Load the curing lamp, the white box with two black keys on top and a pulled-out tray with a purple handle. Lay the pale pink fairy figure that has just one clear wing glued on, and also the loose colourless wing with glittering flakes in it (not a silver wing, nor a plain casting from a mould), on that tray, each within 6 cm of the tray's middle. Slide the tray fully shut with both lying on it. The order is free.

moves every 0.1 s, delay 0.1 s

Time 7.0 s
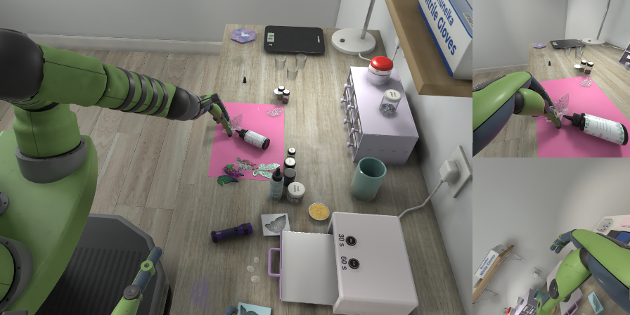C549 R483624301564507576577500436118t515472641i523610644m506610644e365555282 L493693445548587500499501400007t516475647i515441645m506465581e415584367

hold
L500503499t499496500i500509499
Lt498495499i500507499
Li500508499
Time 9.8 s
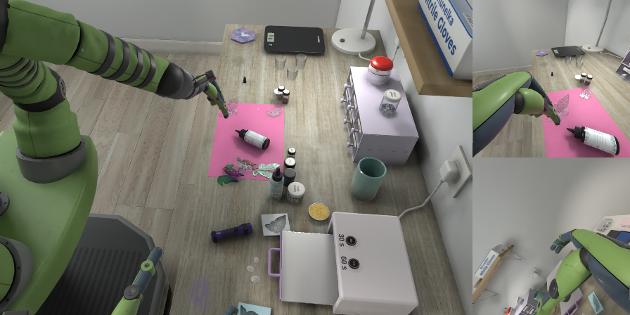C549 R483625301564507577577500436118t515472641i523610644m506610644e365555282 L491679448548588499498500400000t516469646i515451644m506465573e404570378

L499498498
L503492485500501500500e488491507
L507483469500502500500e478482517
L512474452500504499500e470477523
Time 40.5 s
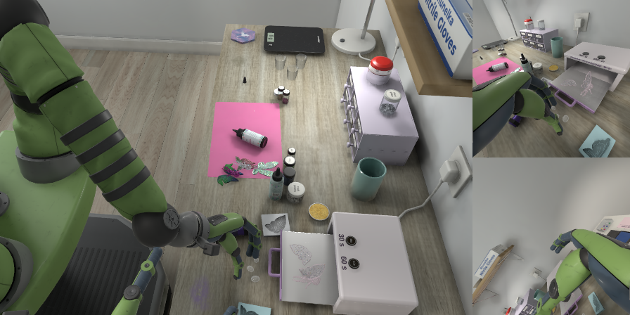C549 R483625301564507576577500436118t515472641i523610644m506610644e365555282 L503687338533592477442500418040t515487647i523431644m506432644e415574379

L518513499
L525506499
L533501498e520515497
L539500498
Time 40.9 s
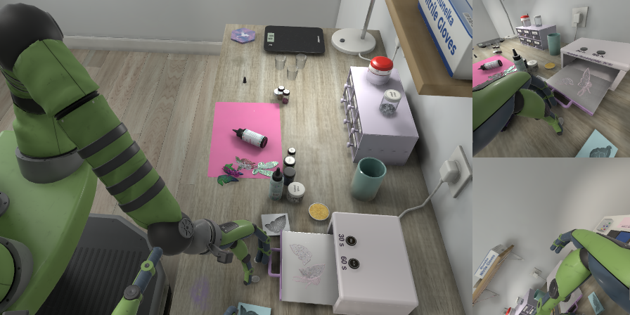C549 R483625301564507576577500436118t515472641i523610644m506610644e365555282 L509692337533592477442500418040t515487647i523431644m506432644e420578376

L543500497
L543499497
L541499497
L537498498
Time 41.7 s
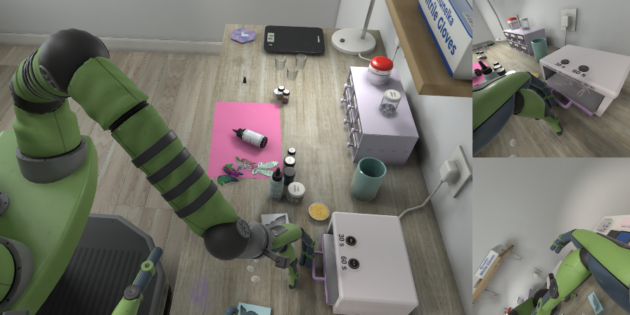C549 R483625301564507576577500436118t515472641i523610644m506610644e364555282 L533692335533592477442500418040t515487647i522432644m506432644e435589377

hold
Li501500500
hold
hold
L483495502t500505500i501492501m500495500
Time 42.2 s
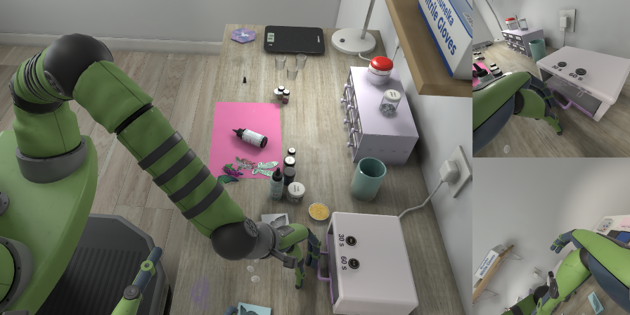C549 R483625301564507576577500436118t515472641i523610644m506610644e365555282 L535692335533592477442500418039t515487647i523434643m506432644e436591377

L465489504t500511499i501484501m500489500
L450475508499500499500t500515498i501479500m500485500
L446461510t500517497i500483500m500483500e458454515
L448451513498500498500t500517499i500486500m500483500e456452522
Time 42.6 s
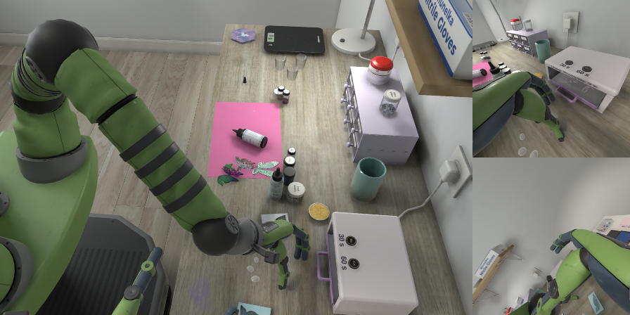C549 R483625301564507577577500436118t515472641i523610644m506610644e365555282 L526688336534591476442500418068t515499645i524415644m507419644e431585378

L450446513498500498500t500516499i499486500m500483500e456453528
L451443514498500498500t500517498i500485500m500483500e457455534
L453443514498500499500t500516496i500486500m500485500e459459537
L456447514498500499500
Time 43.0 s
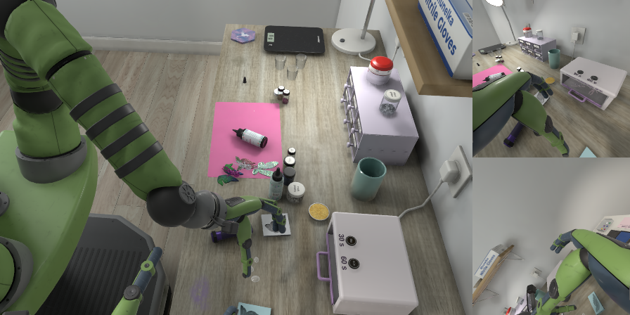C549 R483625301564507577577500436118t515472641i523610644m506610644e365555282 L510671340536590474442500418109t515520643i523396644m507396644e417570385

L462454512
L474468508499500499500
hold
L494493502
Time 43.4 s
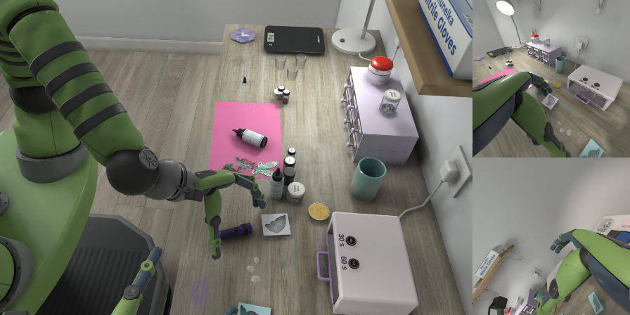C549 R483625301564507577577500436118t515472641i523610644m506610644e365555282 L499658343537589472442499419118t515528641i523390644m507390644e406560397

hold
hold
hold
hold
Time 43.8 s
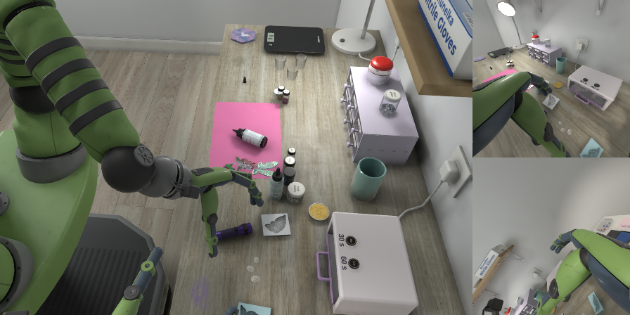C549 R484625301564507576577500436118t515472641i523610644m506610644e365555282 L499657343537589472442499419118t515528641i523390644m507390644e405559398

hold
hold
hold
hold
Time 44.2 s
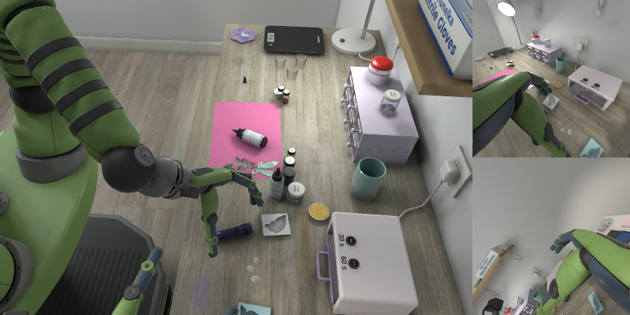C549 R484625301564507576577500436118t515472641i523610644m506610644e365555282 L499657343537589472442499419118t515528641i523390644m507390644e405559398

done
